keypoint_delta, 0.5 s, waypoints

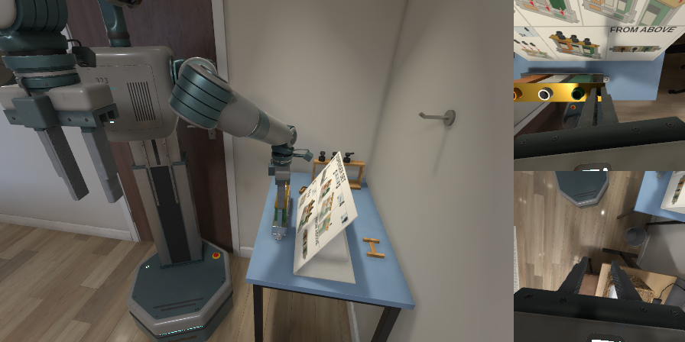R -264 213 324, 0 100 0, 99 0 -14, 52. L 79 521 704, 1 100 1, -4 1 -100, 9. Base. Camera 1431, -1 48 88, 100 1 0

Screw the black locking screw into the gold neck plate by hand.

R499500500501501500501500500 L499500501483500523519500477 B500500500
